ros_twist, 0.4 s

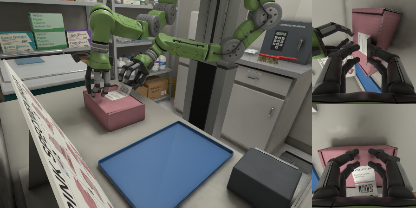R 630 12 980, 17 -1 -99, -3 -100 0, 21, tips 19 -18 147, 18 18 147, -18 17 146, -18 -18 146. L 498 12 987, 82 10 -56, -56 -6 -83, 19, tips 18 17 147, 18 -18 147, -18 -18 147, -18 17 147. Base. Camera 884 654 1279, -58 -67 -46, -77 63 5

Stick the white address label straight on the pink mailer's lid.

right_twist: {linear: {x: -0.007, y: 0.001, z: -0.035}, angular: {x: 0.01, y: 0.04, z: -0.02}}
right_gripper: {position: 0.021}
right_thumb: {thumb_x: 0.000, thumb_y: 0.000, thumb_z: 0.000}
right_index: {index_x: 0.000, index_y: 0.000, index_z: 0.000}
right_middle: {middle_x: 0.000, middle_y: 0.000, middle_z: 0.000}
right_ring: {ring_x: 0.000, ring_y: 0.000, ring_z: 0.000}
left_twist: {linear: {x: -0.003, y: 0.000, z: -0.015}, angular: {x: 0.00, y: 0.05, z: 0.00}}
left_gripper: {position: 0.003}
left_thumb: {thumb_x: 0.000, thumb_y: -0.015, thumb_z: 0.000}
left_index: {index_x: 0.000, index_y: 0.017, index_z: 0.000}
left_middle: {middle_x: 0.000, middle_y: 0.014, middle_z: 0.000}
left_ring: {ring_x: 0.000, ring_y: -0.016, ring_z: 0.000}
cmd_vel: {linear: {x: 0.000, y: 0.000}, angular: {z: 0.000}}
